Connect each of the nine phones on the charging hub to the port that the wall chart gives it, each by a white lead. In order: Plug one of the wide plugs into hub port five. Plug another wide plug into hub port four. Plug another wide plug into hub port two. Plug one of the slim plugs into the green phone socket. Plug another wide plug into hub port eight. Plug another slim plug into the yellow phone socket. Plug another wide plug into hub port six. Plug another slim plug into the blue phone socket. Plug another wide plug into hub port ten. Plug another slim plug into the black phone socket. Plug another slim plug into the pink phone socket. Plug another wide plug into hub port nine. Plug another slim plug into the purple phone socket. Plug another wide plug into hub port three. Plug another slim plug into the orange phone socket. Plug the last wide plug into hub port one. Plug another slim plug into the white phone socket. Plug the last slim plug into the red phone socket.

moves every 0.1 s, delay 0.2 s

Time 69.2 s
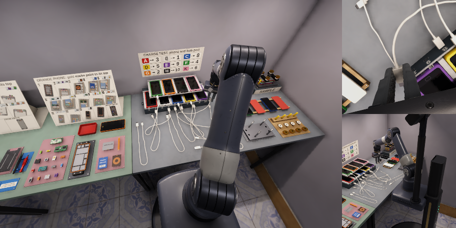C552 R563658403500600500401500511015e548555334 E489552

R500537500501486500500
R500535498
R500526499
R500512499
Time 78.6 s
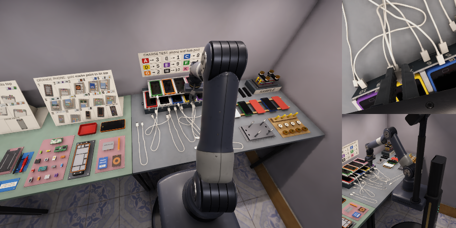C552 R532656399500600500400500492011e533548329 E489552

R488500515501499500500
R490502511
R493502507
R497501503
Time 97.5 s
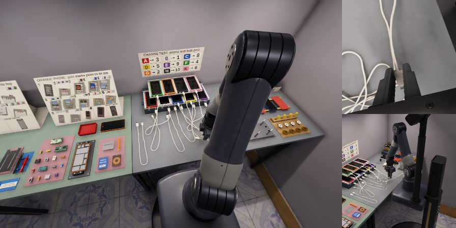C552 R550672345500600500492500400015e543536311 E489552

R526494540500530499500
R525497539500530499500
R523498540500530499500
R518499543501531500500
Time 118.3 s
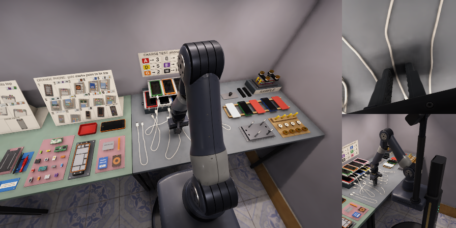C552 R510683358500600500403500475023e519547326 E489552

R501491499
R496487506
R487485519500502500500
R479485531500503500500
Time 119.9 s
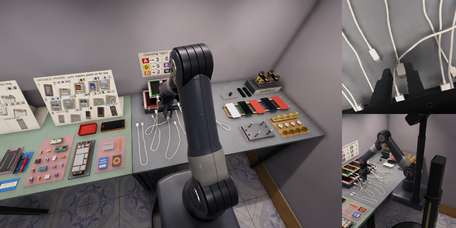C552 R495673379500600500402500482023e514549327 E489552

R494518505
R502512502
R508504501
R511500501
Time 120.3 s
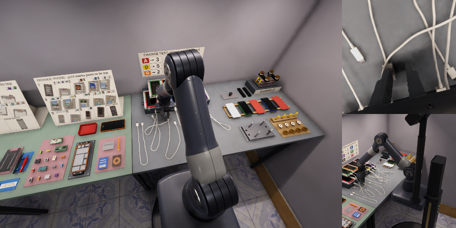C552 R491681382500600500401500484023e510555332 E489552

R511501501
R508505500
R504508499
R501507497
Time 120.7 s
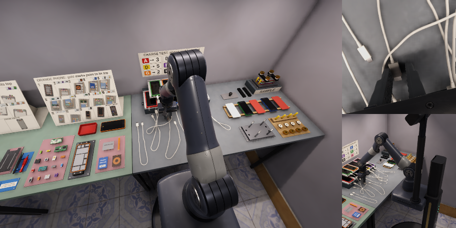C552 R495682383500600500401500484023e512556334 E489552

R501507495
hold
R501508495
hold
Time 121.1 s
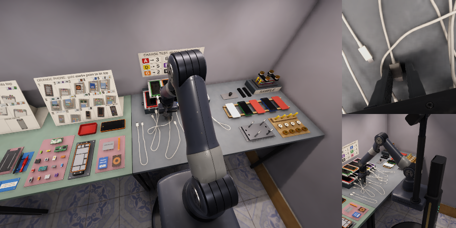C552 R496682383500600501401501484023e512556334 E489552

hold
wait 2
R501502495
R500496495
R496493497
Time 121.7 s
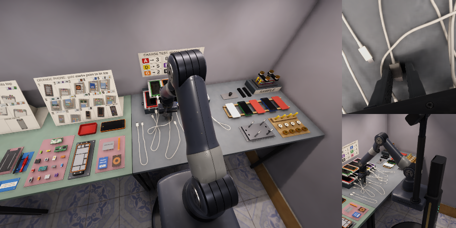C552 R495682383501600501401501483024e512556334 E489552

R492492499
R490491500
R490489500
R494485500
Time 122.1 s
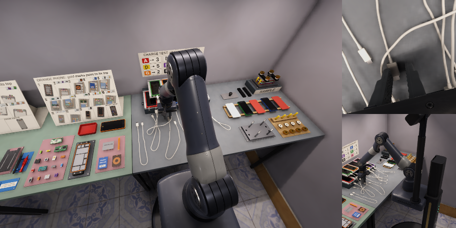C552 R494680382500600500401500484023e511555332 E489552

R498483500
R500488499
hold
hold
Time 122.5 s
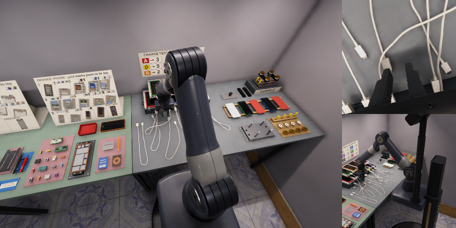C552 R491674383500600500401500484023e511552329 E489552

hold
R504508497500501500500
R506516496
R506517497
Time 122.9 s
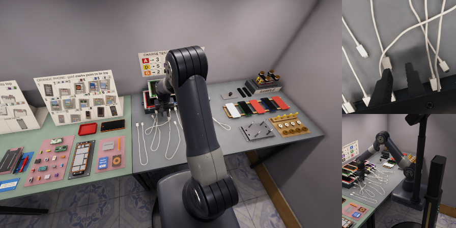C552 R491673382500600500401500484023e511551329 E489552

R506514499
R511508500
R515503501
R511500501
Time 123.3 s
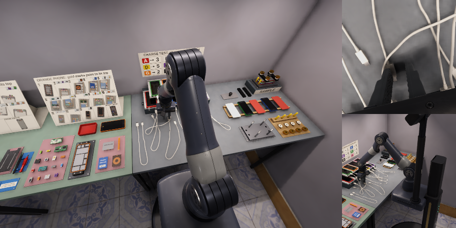C552 R494680382500600500401500484023e511555332 E489552

hold
hold
hold
R501501498
R501503497
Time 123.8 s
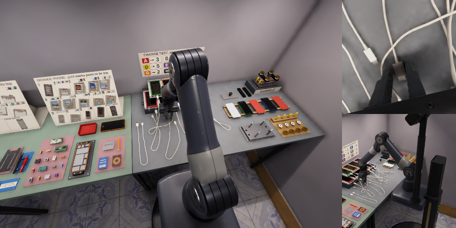C552 R497681382500600500401500484023e513555333 E489552

R501506498
R501509499
R501507499
R501502499
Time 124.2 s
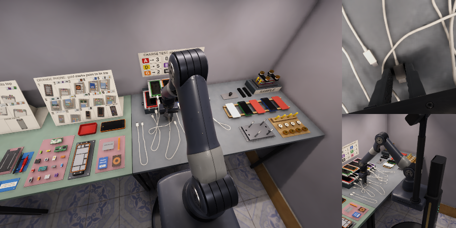C552 R497682382500600500401500484023e513556333 E489552

hold
hold
R501500499500501500477
hold
hold
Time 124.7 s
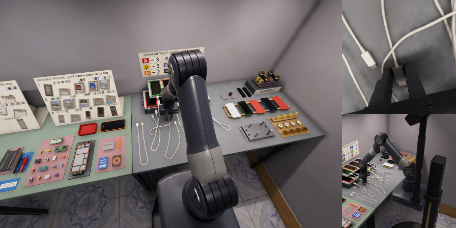C552 R497684382500600500401500485023e513556334 E489552

hold
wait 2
R502497499
R501492499
R500484500
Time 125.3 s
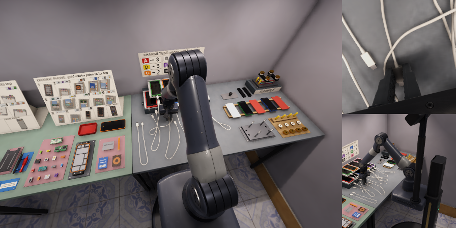C552 R497684382500600500401500485015e513556334 E489552

R499477501500499501500
R494478505500498501500
R487486511500498500500
R482498516500497500500
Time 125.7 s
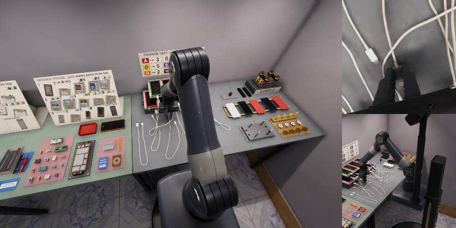C552 R497678382500600500401500485015e514553331 E489552

R480509517500497500500
R484512513500498500500
R493506506
hold
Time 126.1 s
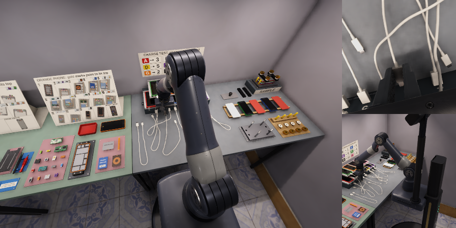C552 R489676388500600500402500481015e510556333 E489552

R501499499
hold
hold
hold
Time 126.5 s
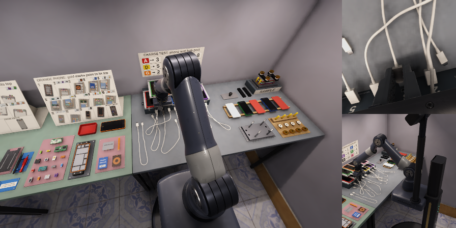C552 R487678390500600500402500480015e509558334 E489552

hold
hold
hold
hold
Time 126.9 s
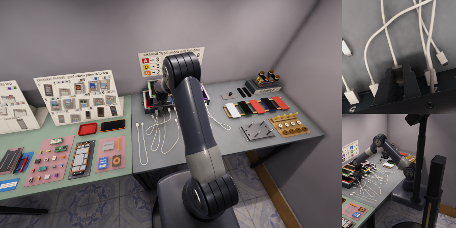C552 R487678390500600500402500480015e509558334 E489552

hold
hold
hold
hold
